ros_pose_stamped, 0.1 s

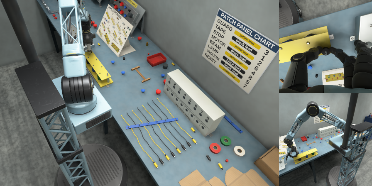R 399 660 102, 0 -1 -100, 33 94 -1, 20, tips 0 -21 175, 30 98 175, 0 22 178, -30 99 175. Base. Camera -128 -698 1228, 41 51 -76, 82 -57 6
pose: {position: {x: 0.3988, y: 0.6598, z: 0.1021}, orientation: {x: -0.168, y: -0.986, z: 0.004, w: 0.001}}
gripper: {position: 0.0200}
thumb: {thumb_x: 0.0000, thumb_y: -0.0215, thumb_z: 0.1749}
index: {index_x: 0.0303, index_y: 0.0975, index_z: 0.1751}
middle: {middle_x: 0.0000, middle_y: 0.0218, middle_z: 0.1777}
ring: {ring_x: -0.0303, ring_y: 0.0987, ring_z: 0.1748}
base: {forward: 0.0000, left: 0.0000, turn_left: 0.000}

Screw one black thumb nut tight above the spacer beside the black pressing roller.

pose: {position: {x: 0.4053, y: 0.6568, z: 0.1021}, orientation: {x: -0.171, y: -0.985, z: 0.005, w: -0.001}}
gripper: {position: 0.0183}
thumb: {thumb_x: 0.0000, thumb_y: -0.0210, thumb_z: 0.1744}
index: {index_x: 0.0303, index_y: 0.0987, index_z: 0.1746}
middle: {middle_x: 0.0000, middle_y: 0.0208, middle_z: 0.1767}
ring: {ring_x: -0.0303, ring_y: 0.0996, ring_z: 0.1745}
base: {forward: 0.0001, left: 0.0000, turn_left: -0.001}
